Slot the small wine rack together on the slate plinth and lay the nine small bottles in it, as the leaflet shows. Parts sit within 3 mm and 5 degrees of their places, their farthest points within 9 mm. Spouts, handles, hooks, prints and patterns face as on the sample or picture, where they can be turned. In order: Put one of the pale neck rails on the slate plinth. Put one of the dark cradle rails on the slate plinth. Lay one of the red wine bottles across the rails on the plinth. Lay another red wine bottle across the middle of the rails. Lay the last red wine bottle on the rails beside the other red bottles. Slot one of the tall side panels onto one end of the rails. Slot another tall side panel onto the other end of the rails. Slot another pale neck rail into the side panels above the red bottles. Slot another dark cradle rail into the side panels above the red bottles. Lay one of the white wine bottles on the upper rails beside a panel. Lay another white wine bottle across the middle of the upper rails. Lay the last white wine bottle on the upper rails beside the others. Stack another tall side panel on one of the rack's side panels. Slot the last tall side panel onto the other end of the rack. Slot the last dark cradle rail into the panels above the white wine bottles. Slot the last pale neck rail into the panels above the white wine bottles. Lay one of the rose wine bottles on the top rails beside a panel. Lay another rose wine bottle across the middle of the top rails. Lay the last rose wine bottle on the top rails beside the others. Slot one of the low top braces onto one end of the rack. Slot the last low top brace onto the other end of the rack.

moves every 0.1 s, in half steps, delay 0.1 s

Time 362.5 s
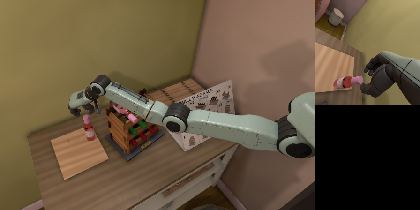C544 R414697436499595531400500498038t520528648i531584650m508585650r487548580e524654393

hold
hold
R503514500
R501528499
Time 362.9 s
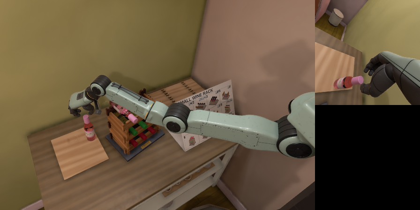C544 R414698436499595531400500498038t520528648i531584650m508585650r487548580e524655393

R500536500
R500534500
R501532499
R500524500
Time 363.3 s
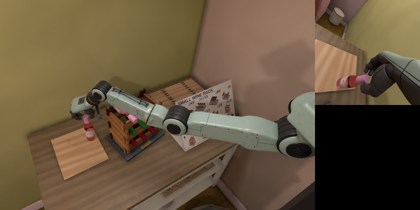C544 R414706435499595531400500498038t520528648i531584650m508585650r487548580e525658393

R500512500
hold
hold
Rt500501500i500498500m500499500
Rt500504500i500495500m500495500
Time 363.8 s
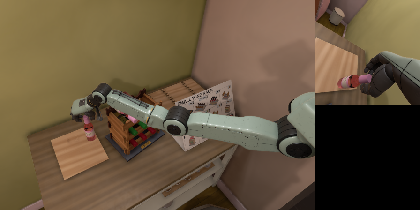C544 R414708435499595531400500498038t520528648i531584650m508585650r487548580e525659393

Rt500508500i500492500m500492500
Rt500510500i500490500m500490500
Rt500510500i500495500m500490500
Rt500497500i500495500m500495500
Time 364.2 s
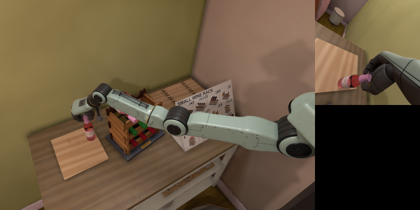C544 R414708435499595531400500498022t520535649i531576650m508577650r487548580e525659393

Rt500506498i499497499m500498498r500500499
Rt502519494i499491497m499493496r500500497
Rt503532489i498488495m499489494r500500496
Rt503533488i498485495m499486494
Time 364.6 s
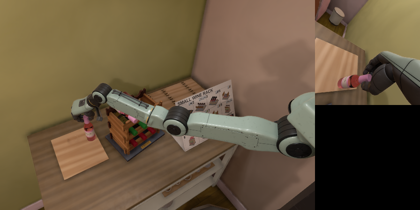C544 R414708435499595531400500498020t520535648i531574650m508575649r487548578e525659393

Rt503532487i497484494m500485493r500500496
R500488500t503532488m500484493
R500478500i497483494r500500497
R500472500t503531488r500501497
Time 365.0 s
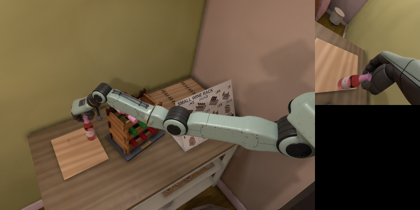C544 R414707435499595531400500498019t520537648i531574650m508575649r487548574e525659393

R503476500
R501480499t503530489i497484495m499485494r500501497
hold
Rt503529490i498485495r500501497
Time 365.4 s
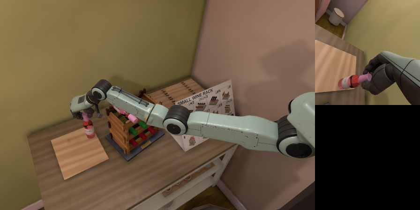C544 R414703435499595531400500498019t520537648i531574650m508575650r487550570e525658393

Rt503528490m499486494
Rt503527490i498486495r500501498
Rt502526491m499487494r500501499
Rt502525491i497487495
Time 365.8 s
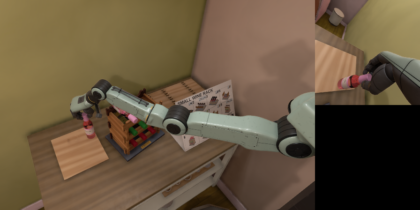C544 R414703435499595531400500498019t520537648i532574650m508575650r487551568e525657393

hold
R503498495
R507496483t503526491
R510496464500498500500t503527490i497486495
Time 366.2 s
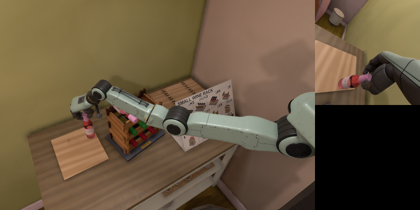C544 R415704435499595531400500498019t520537648i531574650m508575650r487551567e525658393

R514496441
R521498422500496500500
R526498409501494499500
R528498400501494499500i498485495m500486494
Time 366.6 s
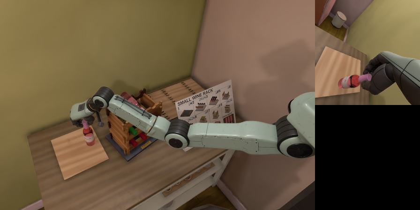C544 R418703421498595531400499495019t520537648i531574650m508575650r487551567e528671386

R528496397499494499500
R527496398499494499500
R527498398499494499500
R528498397499494499500
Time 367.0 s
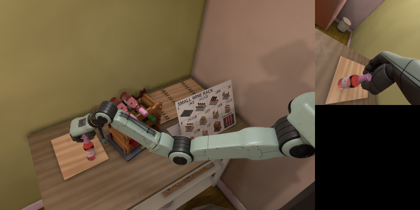C544 R424703398496595531400499491019t520537648i531574650m509575650r487551567e531684375

R528498397500494497500
R528498397501494499500
R528498397500492500500
R526496401499494499500
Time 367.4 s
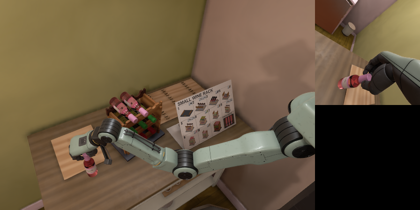C544 R430703375494595531401499486019t520537648i531574650m509575650r487551567e535692364

R525496411499494499500
R521502425
R514512450499496499500
R507516472t502526491i497486495m499487494
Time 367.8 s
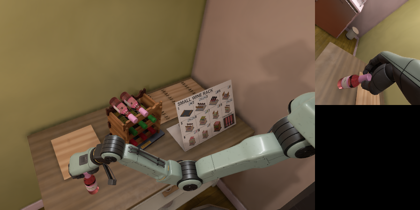C544 R435704357494595531402499482019t520537648i531574650m509575650r487551567e538697354

R503524492
R501524499
R500516500
R500510500t501516495i499491497m499492497
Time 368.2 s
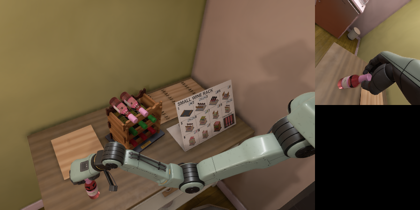C544 R436710355494595530402500481019t520537648i531574650m508575650r487551567e541699353

Rt500503500i500498500m500499500
R503500500t500499500i500501500m500501500
hold
Rt500500499i500501500m500501500
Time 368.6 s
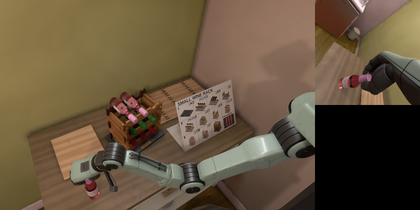C544 R436710355494595530402500481023t520534649i531575650m508577650r487551567e541699353

Ri500501500m500501500
Rt501497500i500505500m500504500
Rt500493500i499510499m500509499r500498505
Rt500492501i499509500m500508500r500499506
Rt499496500i500505500m500504500r500500508
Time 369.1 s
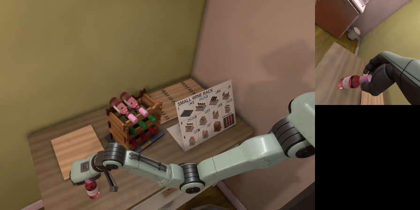C544 R436710355494595530402500481030t520531648i531580650m508581650r487551568e541700353

Rt500499500r500499507
hold
Rr500498504
hold
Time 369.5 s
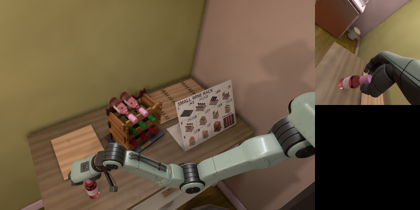C544 R436710355494595530402500481039t520527648i531585650m508585650r487549578e541700353

hold
R501488501499502501500t500497500i500503500m500503500
R500478503496502501500t500493500i500506500m500507500
R499482511486506502500t500490500i500509500m500510500
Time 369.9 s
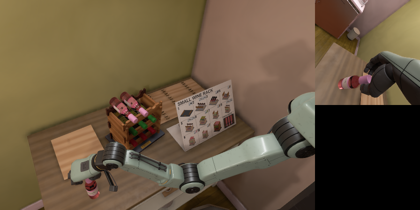C544 R436709355493595529402499482041t520526648i531587650m508586650r487548580e541699353

R498494518476512503500i500508500m500508500
R499500525470514505500t500495500
R500504527468514507500
R501506526467514505500
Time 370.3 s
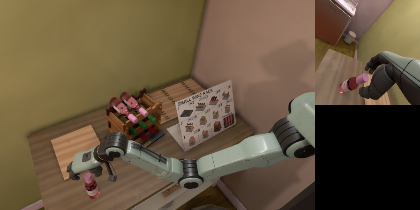C544 R435708358492599512401493491059t519517648i531595650m508596650r487548580e541699357

R500508524466514507500
R502510523466514507500
R503512521467514505500
R506512519467514505500
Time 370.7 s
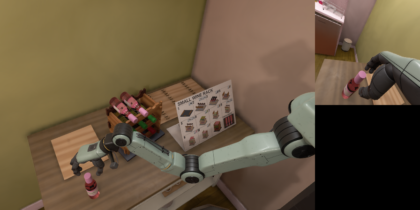C544 R435710362488598487401488504060t519517648i531596650m508596650r487548580e544703365

R510512518467512505500
R515514516467512505500
R518514517467514505500
R519514518467514505500
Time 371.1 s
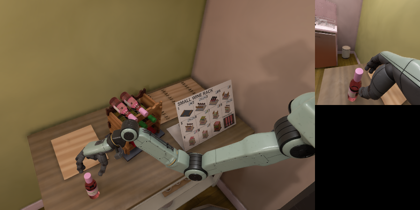C544 R437712365481591464402487518060t519517648i531596650m508596650r487548580e550708370

R522514518467512505500
R520514519467512505500
R520516522467514505500
R519516521467514505500
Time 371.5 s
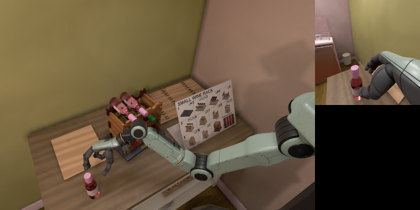C544 R442715368473579444405489531060t519517648i531596650m508596650r487548580e559714374

R517516519466514504500
R516516521466514504500
R513514518467514505500
R509512510471512504500
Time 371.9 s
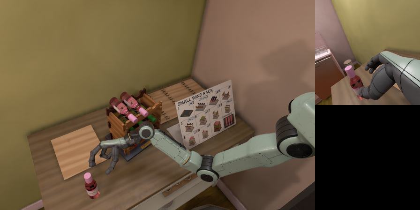C544 R445718372463561430410496543060t519517648i531596650m508596650r487548580e568720375

R507512505479508503500
R499512496489506502500
R492512485
R494508487500500500500
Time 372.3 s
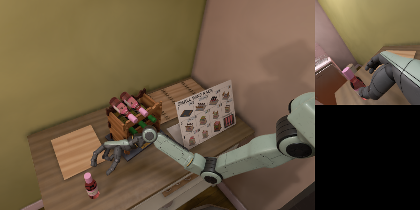C544 R445720372458550424413500549060t519517648i531596650m508596650r487548580e573723375

hold
R500500500
hold
hold
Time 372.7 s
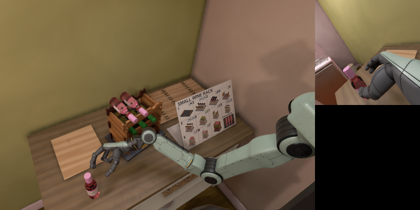C544 R445720371458550424413500549060t519517648i531596650m508596650r487548580e573723374

R492508491
R484518482
R480522472
R480522469
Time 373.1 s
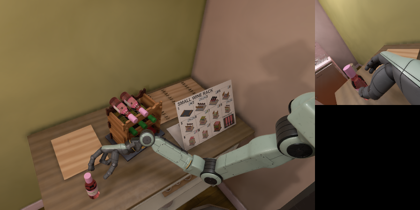C544 R442723368458550424412500548060t519517648i531596650m508596650r487548580e572722373

R481522466
R483522467
R486518472
R490512480
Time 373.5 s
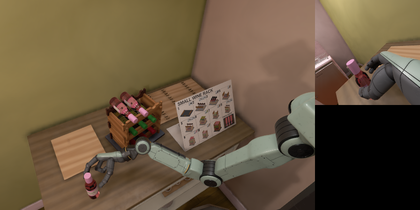C544 R438728361458550424412500548060t519517648i531596650m508596650r487548580e571722371

R495506488
hold
hold
Rt500503500i500498500m500498500
Rt500507500i500495500m500495500
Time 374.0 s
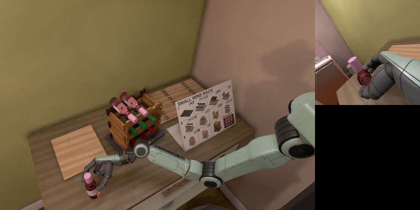C544 R437729359458550424413500549060t519517648i531596650m508596650r487548580e570722369

Rt500510500i500491500m500492500
Rt500511500i500489500m500490500
Rt500510500i500489500m500489500
Rt500502499i499498499m500499499
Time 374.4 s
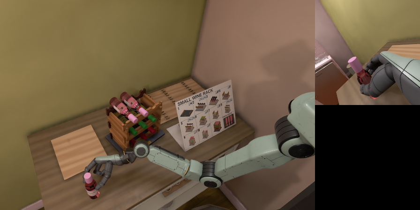C544 R437729359458550424413500549042t520526649i531587650m508587650r487548580e570722369

R500500500t501515496i498493498m500495497r500501497
Rt503529491i498487496m499490495r500500496
R500498500t503532491i498484497m499487496
R500488500t503532491i498482496m499485496r500500497
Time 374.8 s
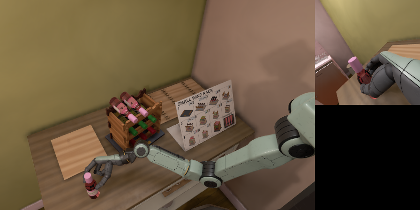C544 R437729359458550424413500549039t519528648i531587650m508585649r487548577e570722369

R500478500i498481496r500500497
R500466500r500500497
R501462501t505532490r500501497
R501466501r500501497
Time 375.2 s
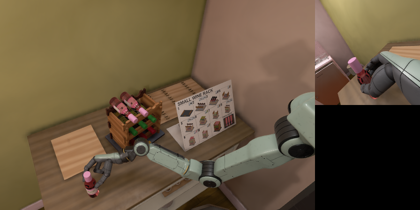C544 R437724359458550425413500549038t518528648i530586650m508585649r487548573e570722370

R501478501
R500488500r500501497
R500494500
hold
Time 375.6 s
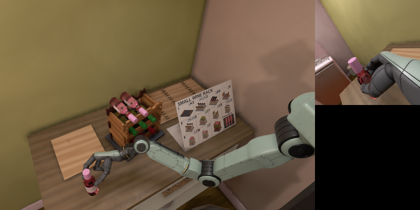C544 R437721359458550425413500549038t518528648i530586650m508585649r487550570e569721370

Rr500501498
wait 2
R504484504503498503500
R505470509507496505500
R509454519515494508500
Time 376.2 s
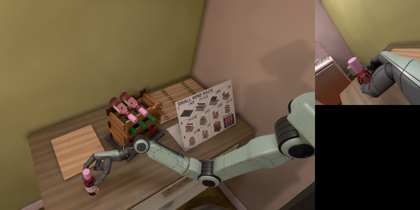C544 R437720359458551425412499548038t518528648i530586650m508585649r487551567e568721370

R514446528523492511500
R521440538529490514500
R526436544529488514500
R527434548529488514500
